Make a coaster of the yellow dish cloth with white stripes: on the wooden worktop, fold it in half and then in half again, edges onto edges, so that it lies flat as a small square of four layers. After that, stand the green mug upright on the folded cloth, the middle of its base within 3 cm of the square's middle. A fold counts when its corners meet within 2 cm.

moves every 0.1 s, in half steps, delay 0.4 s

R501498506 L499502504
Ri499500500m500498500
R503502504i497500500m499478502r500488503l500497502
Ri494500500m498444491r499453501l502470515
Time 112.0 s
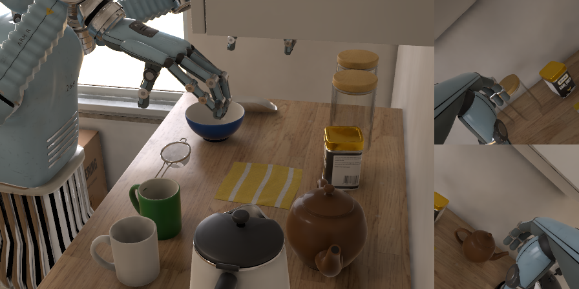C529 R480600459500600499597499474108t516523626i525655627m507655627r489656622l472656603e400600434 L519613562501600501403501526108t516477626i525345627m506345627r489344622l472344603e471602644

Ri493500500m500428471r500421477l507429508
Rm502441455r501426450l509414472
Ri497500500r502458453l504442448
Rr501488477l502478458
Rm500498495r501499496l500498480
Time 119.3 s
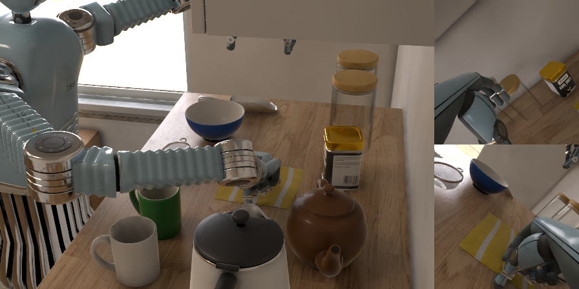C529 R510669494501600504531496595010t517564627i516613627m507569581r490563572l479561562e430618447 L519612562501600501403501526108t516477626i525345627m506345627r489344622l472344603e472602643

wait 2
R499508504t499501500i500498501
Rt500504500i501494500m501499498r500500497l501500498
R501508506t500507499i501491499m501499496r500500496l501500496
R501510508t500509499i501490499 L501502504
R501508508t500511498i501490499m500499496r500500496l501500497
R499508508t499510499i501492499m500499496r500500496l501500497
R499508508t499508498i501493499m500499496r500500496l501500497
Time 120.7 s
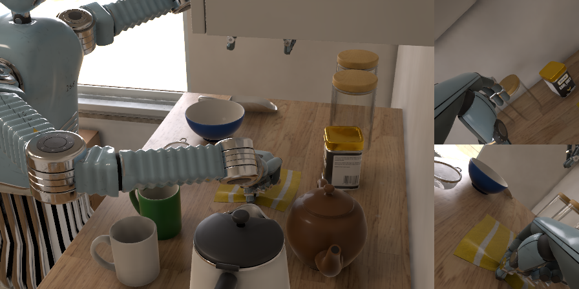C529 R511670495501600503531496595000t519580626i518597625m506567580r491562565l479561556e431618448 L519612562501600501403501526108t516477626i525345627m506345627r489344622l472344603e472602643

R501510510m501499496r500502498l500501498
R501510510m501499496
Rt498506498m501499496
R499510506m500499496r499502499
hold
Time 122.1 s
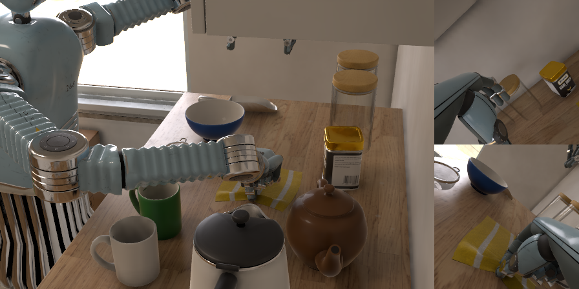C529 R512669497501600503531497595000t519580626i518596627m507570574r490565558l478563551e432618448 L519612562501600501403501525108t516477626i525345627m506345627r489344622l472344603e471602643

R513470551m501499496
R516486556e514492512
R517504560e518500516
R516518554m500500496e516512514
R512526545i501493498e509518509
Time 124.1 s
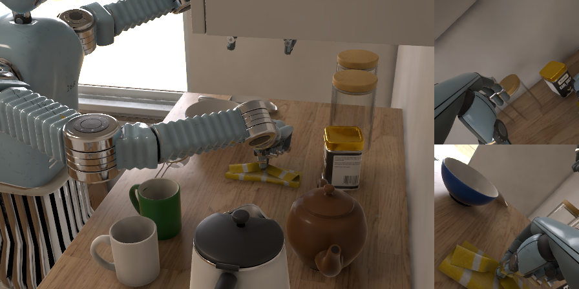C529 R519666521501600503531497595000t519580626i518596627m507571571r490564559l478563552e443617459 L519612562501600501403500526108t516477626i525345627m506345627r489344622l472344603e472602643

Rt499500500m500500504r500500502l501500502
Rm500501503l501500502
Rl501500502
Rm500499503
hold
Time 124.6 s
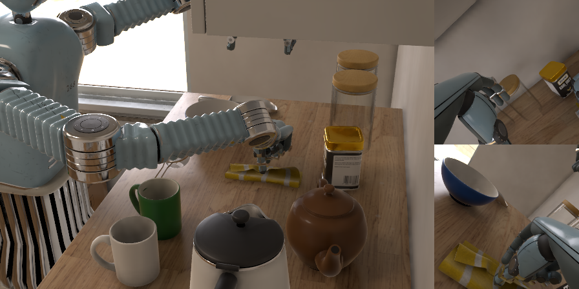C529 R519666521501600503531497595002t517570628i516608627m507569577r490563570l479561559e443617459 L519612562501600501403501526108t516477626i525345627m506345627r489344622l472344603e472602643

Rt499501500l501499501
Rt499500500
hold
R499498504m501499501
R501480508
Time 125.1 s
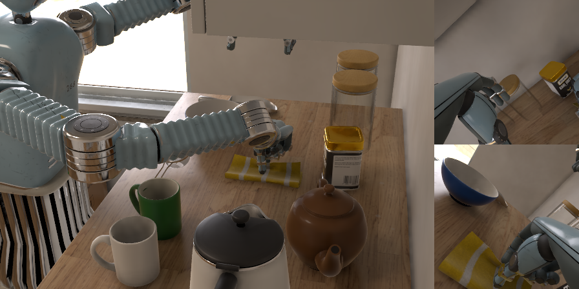C529 R519666522501600503531497595005t517568629i516608627m506571579r491563572l480561562e443617459 L519612562501600501403501526108t516477626i525345627m506345627r489344622l472344603e472602643

R502462514i500505500
R496454517t499501498
R488456516500502500500m500499501
R489472510500512500500t499502498
R493490505500524500500t499500499e464476463
R492498503500532500500
R490500503500536500500m500498501
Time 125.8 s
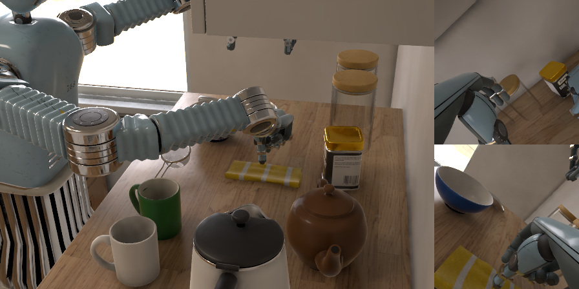C529 R520660523501600503531496595008t517566629i516611627m507571579r491563572l480561562e444613460 L519612562501600501403500526108t516477626i525345627m506345627r489344622l472344603e472602643

R491502505500536500500
R491500505500536498500
R488500504500536500500m500499501
R486502504500536500500e468436490
R484504504500536500500
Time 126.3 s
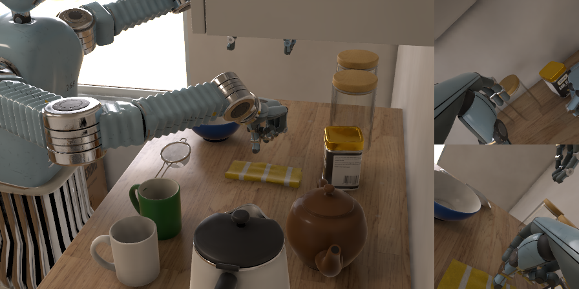C529 R517655524502600503553497585011t517564627i516613627m507571580r491563572l480561562e438605454 L519612562501600501403500526108t516477626i525345627m506345627r489344622l472344603e472601643

R482502505500534502500
R482502505500534502500
R484504504500536500500
R488502504500538498500e488512484
R488502504500536500500
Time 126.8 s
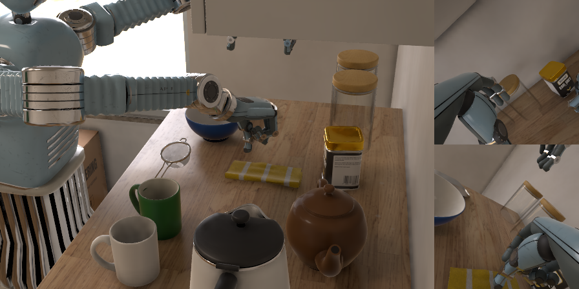C529 R515655524503600502576496565011t517564627i516613627m506570581r491563572l480561562e433588453 L519613562501600501403500526108t516477626i525345627m506345627r489344622l472344603e472602643

R488502504500536500500
R488504504500536500500
R490502503500536500500
R490502503500536500500
R492504503498534500500
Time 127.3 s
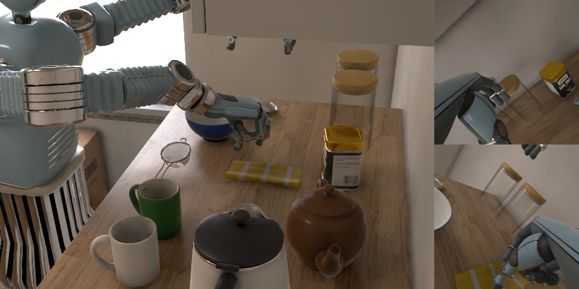C529 R510655525504600501595496532011t517564627i516613627m506570581r491563572l480561562e434590454 L519612562501600501403500526108t516477626i525345627m506345627r489344622l472344603e472602643

R492504503498534500500
R492504503500536500500e515498518
R492506503500534500500e516496524
R490510503498526500500
R486516504498518502500
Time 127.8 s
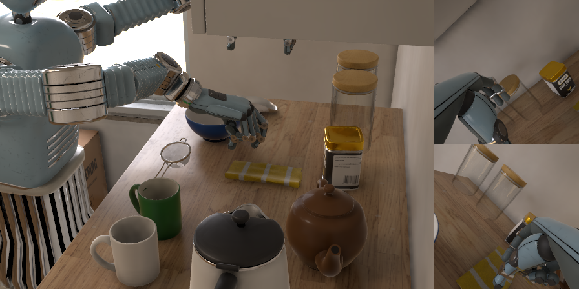C529 R507655524505600500600495498011t517564627i516613627m506570581r491563572l480561562e441592460 L519612562501600501403501526108t516477626i525345627m506345627r489344622l472344603e472602643

R484528504498510502500
R484538504
R486544504
R493538505
R497524505
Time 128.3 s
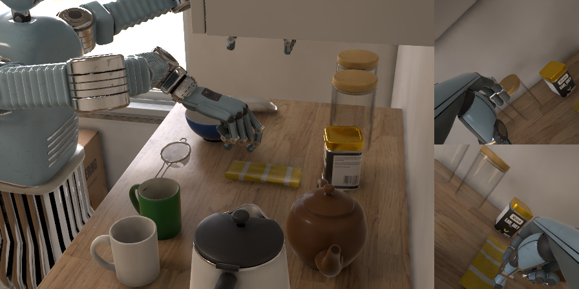C529 R505657525504600499596496471011t517564627i516613627m506570581r491563572l480561562e448592469 L519612562501600501403500525108t516477626i525345627m506345627r489344622l472344603e471601643

hold
hold
hold
hold
hold
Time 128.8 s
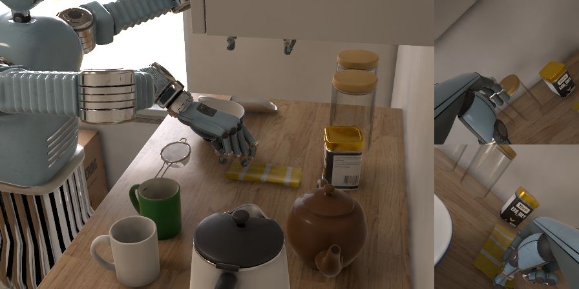C529 R502666525504600498595496469011t517564627i516613627m506570581r491563572l480561562e450598470 L519612562501600501403501526108t516477626i525345627m506345627r489344622l472344603e471601643

R502502502
hold
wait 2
R521494503e487490482
R545488506e490486485
R566488507502500502500e493490491
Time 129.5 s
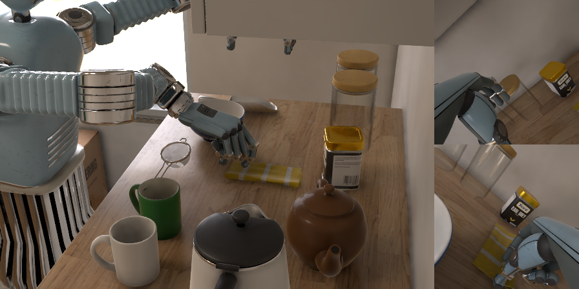C529 R502666525504600498595496470011t517564627i516613627m506570581r491563572l480561562e450598470 L519612562501600501403501526108t516477626i525345627m506345627r489344622l472344603e471601643

R577492505503500508500
R583496504504500514500
R579502505506500517500
R561504505506500515500
R543506504503500510500
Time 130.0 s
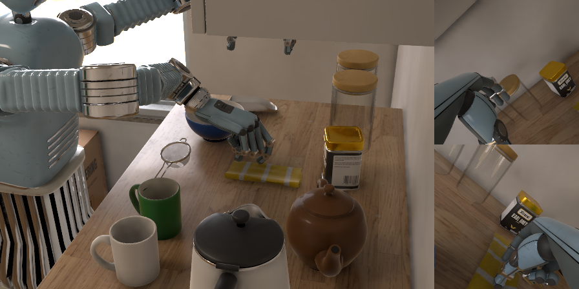C529 R513664525502600499595498469011t517564627i516613627m506570581r491563572l480561562e451597472 L519612562501600501403501526108t516477626i525345627m506345627r489344622l472344603e472602643

R531512504 L499502504
R525516503
R514510502
R505504503
hold
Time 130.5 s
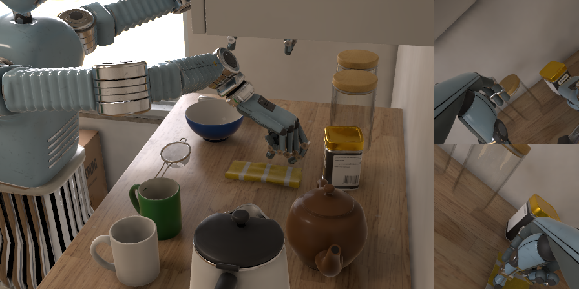C529 R530665526488599503594512469011t517564627i516613627m506570581r491563572l480561562e454598479 L519613562501600501403500525108t516477626i525345627m506345627r489344622l472344603e472601643

hold
R500502502
R500504502
R501508504
R501508504
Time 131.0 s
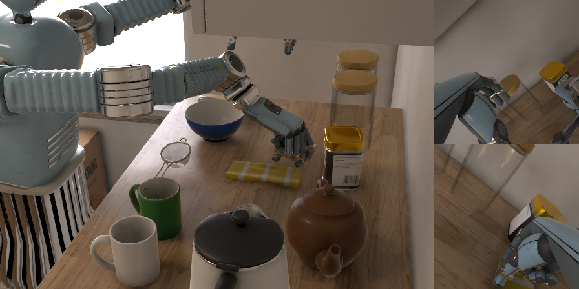C529 R532667526489599504594512469011t517564627i516613627m506570581r491563572l480561562e455601480 L519612562501600501403500526108t516477626i525345627m506345627r489344622l472344603e472601643

hold
R501502504
hold
R500504502
hold
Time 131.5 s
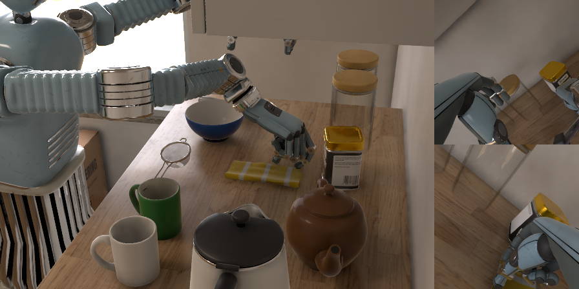C529 R532668526489599504594512469011t517564627i516613627m506570581r491563572l480561562e456601481 L519613562501600501403500526108t516477626i525345627m506345627r489344622l472344603e472601643

hold
hold
R499502504
R499506504
R500508502
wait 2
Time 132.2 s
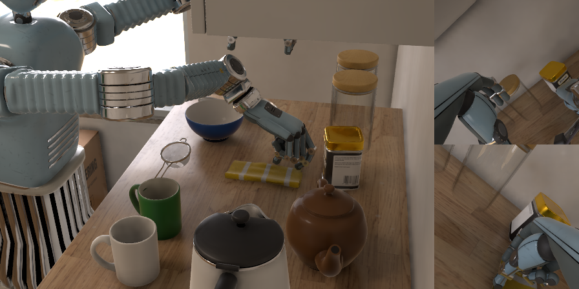C529 R533668526489599504595512469011t517564627i516613627m506570581r491563572l480561562e456602481 L519613562501600501403500526108t516477626i525345627m506345627r489344622l472344603e472601643

hold
R498506502
hold
Ri499501501
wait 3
R498508502
hold
hold
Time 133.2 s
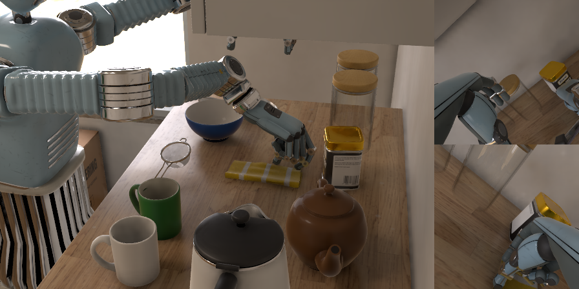C529 R533669526490599504595511470010t517564627i516613627m506570581r491563572l480561562e456602481 L519612562501600501403501526108t516477626i525345627m506345627r489344622l472344603e472601643

hold
Ri500501501
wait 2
R500508500
R499508496i501501500
R499508492
R499508492
R499506492
R497506492i499502501
R497506494i499502501
hold
Ri499502501
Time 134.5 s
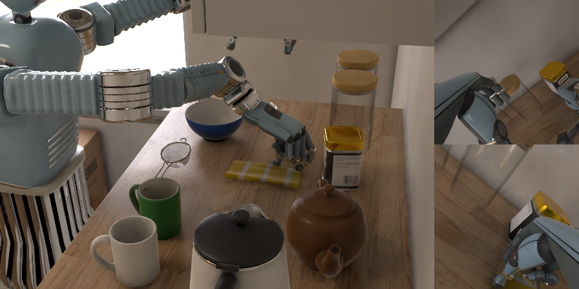C529 R533669525489599504595511470010t517564627i517613627m506570581r491563572l480561562e455602480 L519612562501600501403501526108t516477626i525345627m506345627r489344622l472344603e472601643

hold
hold
R494488503
R488474502
R474474504500502498500i500499500
R456482504499504494500
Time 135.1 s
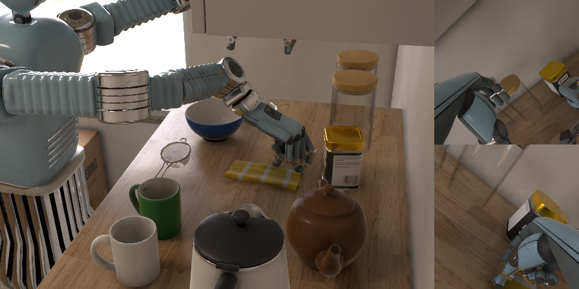C529 R532669523489599504595511470011t517564627i516613627m506570581r491563572l480561562e455602478 L519612562501600501403501526108t516477626i525345627m506345627r489344622l472344603e472601643

R436490505497506490500
R420498505494506489500e476486461
R418504504494506487500i500499499e479490467
R426506504494508489500e484498472
R442510506495506493500e489502479
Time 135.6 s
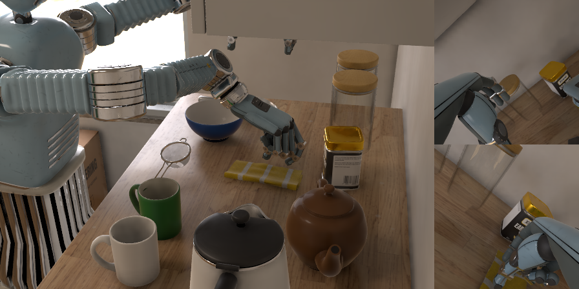C529 R525663523493600503594508468011t517564627i516614628m506570581r491563572l480561562e453599475 L519612562501600501403500526108t516477626i525345627m506345627r489344622l472344603e472601643

R457514508
R467522509
R475522510
R487516508
R497506505500500500500
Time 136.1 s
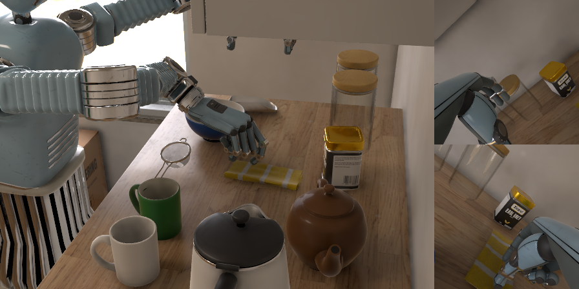C529 R506664524504600499593496462010t517564627i516613627m506570581r491563572l480561562e451597472 L519613562501600501403500526108t516477626i525345627m506345627r489344622l472344603e472602643

hold
hold
R500504502
R501508504
R501510504
R501510504
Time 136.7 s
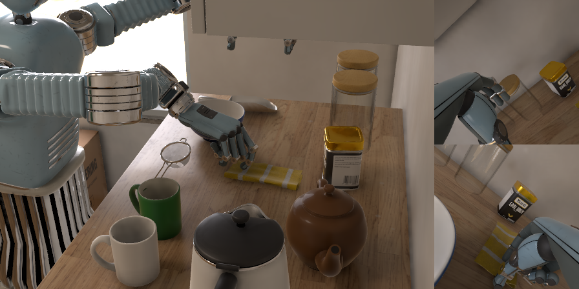C529 R502668525504600499593496462010t517564627i516613627m506570581r491563572l480561562e452600473 L519612562501600501403501526108t516477626i525345627m506345627r489344622l472344603e472602643

hold
R498504502
R498504502
R500506502
hold
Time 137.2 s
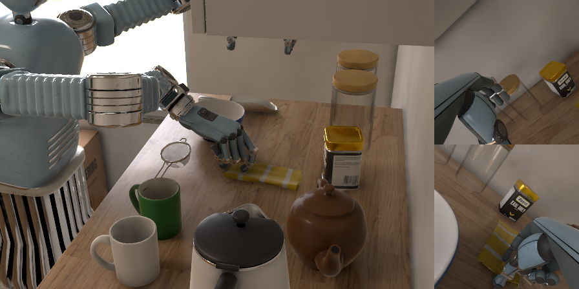C529 R502669525503600499593497462010t517564627i516613627m506570581r491563572l480561562e452601473 L519612562501600501403500526108t516477626i525345627m506345627r489344622l472344603e472602643

R500506502t499501499
Rt498501499
Ri501501501
hold
R499506504
hold
R503508504t500501500i500499501
R504508501t500504500i500495500m501499499r500500498l500500499
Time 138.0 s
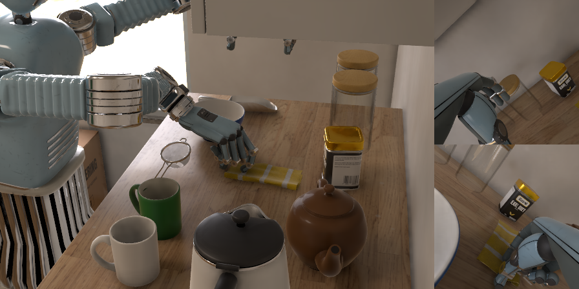C529 R502669525504600499593496462010t516565627i516613627m506570581r491563572l480561562e452602473 L519612562501600501403501526108t516477626i525345627m506345627r489344622l472344603e472602643

R504506501t500507499i500492499m501499496r500499496l501500496
R504508501t500509499i501490499
R504506501t500508499i501492499m500499496r500500496l501500496
R504506501t499509500i501492500m500499496r500500496l501500497
R504506501t499507497i500494500r500500496l500500497
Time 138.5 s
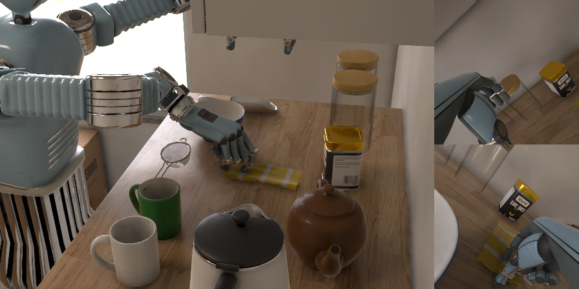C529 R502669525504600499592496462007t517567627i517611627m507570580r491562571l480561561e452602473 L519612562501600501403501526108t516477626i525345627m506345627r489344622l472344603e472602643

R504506499t499505497i500494500m501499496r500500496l500500497
R508508499t498504498i501491499m501499496r499500496l500500497
R506506499t497505499m501499496r499500496l500500497
R504508499m501499496r499501497l500501497
R506508499m501499496
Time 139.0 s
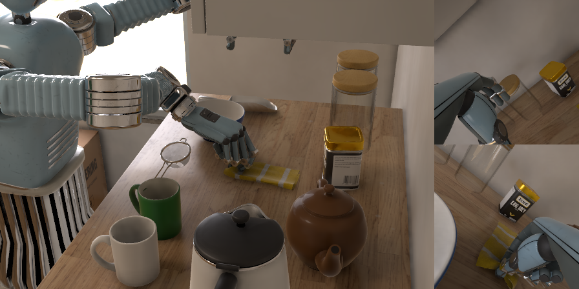C529 R503670525503600499593496462000t519581625i518600626m506567579r491561565l480561555e452602473 L519612562501600501403501526108t516477626i525345627m506345627r489344622l472344603e472602643

R508510499m501499496r500502498l500501498
R508508499m501499496
R506508499
Rm500499496r499502499
hold
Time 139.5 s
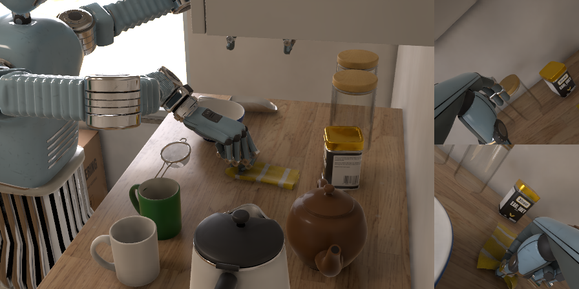C529 R504669524503600499593497462000t519580626i518597626m507569575r490562560l478562552e452602472 L519612562501600501403501526108t516477626i525345627m506345627r489344622l472344603e472602643

R502508500r499502499
Rt498506498m501499496
hold
Rm501499496
R502494502m501499496
R508480499t498508497i501492498
R518468496m500499496
R521462493m500499496
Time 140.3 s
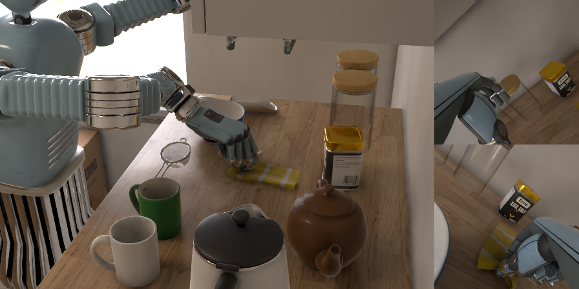C529 R505669524503600499593497462000t519580626i518597626m507570574r490565558l478562551e452602472 L519612562501600501403501526108t516477626i525345627m506345627r489344622l472344603e472602643

R531460490m500499496
R540466486
R548478483e482488476
R552492483e484496476
R552504483e489504481
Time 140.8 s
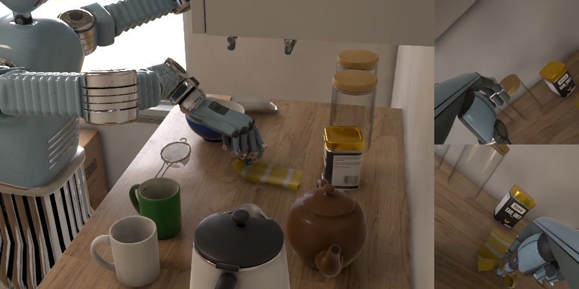C529 R508664523503600499593497462000t519581626i518597627m507572573r490565558l478562551e450598471 L519612562501600501403500526108t516477626i525345627m506345627r489344622l472344603e472602643

R548516483
R540524484
R535526487
R531528490
R525526492
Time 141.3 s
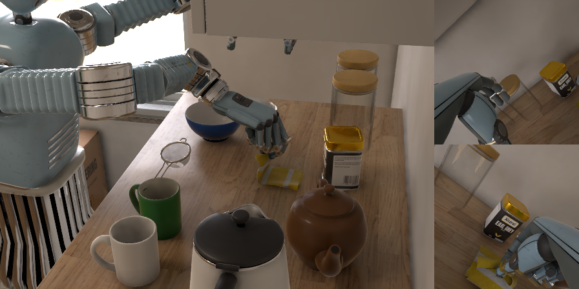C529 R520658518503600499593497462000t519581626i518598627m507572572r490565558l478562551e450596471 L519612562501600501403501526108t516477626i525345627m506345627r489344622l472344603e472602643

R516522498
R506510501
hold
hold
hold
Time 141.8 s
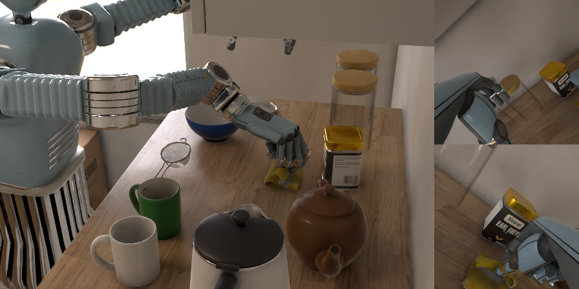C529 R531665513503600499593497462000t519581626i518598627m507572572r490565558l478562551e451601472 L519612562501600501403501526108t516477626i525345627m506345627r489344622l472344603e472602643

R500502502t498506498i501493498m501499498r500500501l501500501
Rt498499500i500500499m501498502r500498504l501499505
Rt498492502i499508501m500499504r500500507l502499509
Rt497491502i498510501m500497508r500499508l502499509
Ri499509501
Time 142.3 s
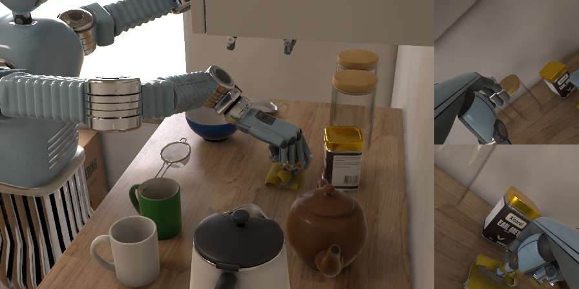C529 R532666513503600499593496462000t519581626i518598627m507572572r490565558l478562551e452602472 L519612562501600501403501526108t516477626i525345627m506345627r489344622l472344603e472602643

Rt498496501i499504500r500500503l501499504
Rm501498505r500500503l501500502
hold
Rr500500502
Rm500500502r500500502
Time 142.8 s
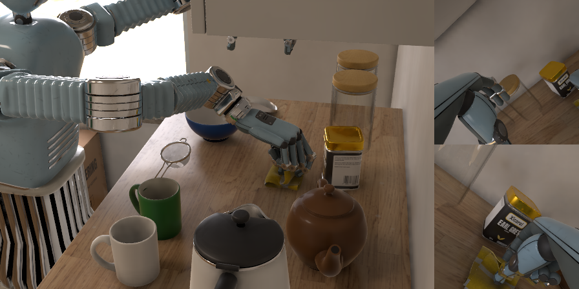C529 R532666513503600499593496462001t518571628i516608628m506570577r490563567l479561561e452602472 L519612562501600501403500526108t516477626i525345627m506345627r489344622l472344603e472602643

Rt498501499
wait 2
Rt498500500
R498490502
R496472503
R495456505e483468480
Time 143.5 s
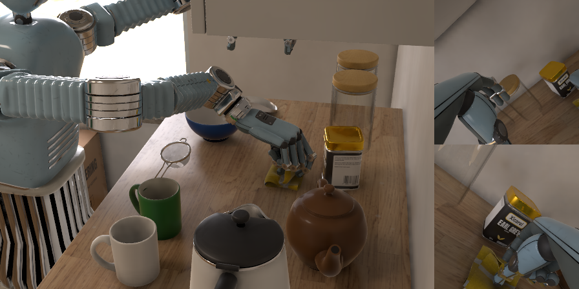C529 R532666513503600499593496462004t518569629i516608627m506570578r491563571l479560563e452602472 L519612562501600501403500526108t516477626i525345627m506345627r489344622l472344603e472602643

R495450505
R490452501500498500500
R483458494500494500500
R474462486500488500500
R460464477498476502500
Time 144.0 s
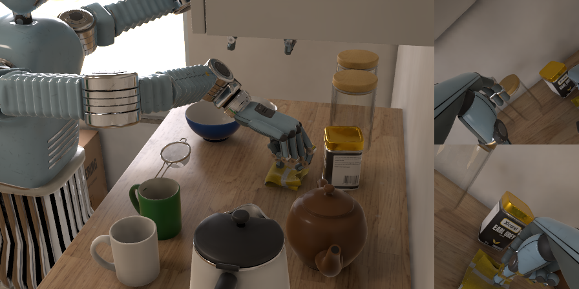C529 R532660513504600499593496462004t518569629i516609627m506570578r491563571l479560563e451599471 L519613562501600501403500526108t516477626i525345627m506345627r489344622l472344603e472602643

R447460471498470502500
R440456464500468502500e403472411
R434458461500466502500e386476409
R427462458500466502500e377482418
R428472460500466502500
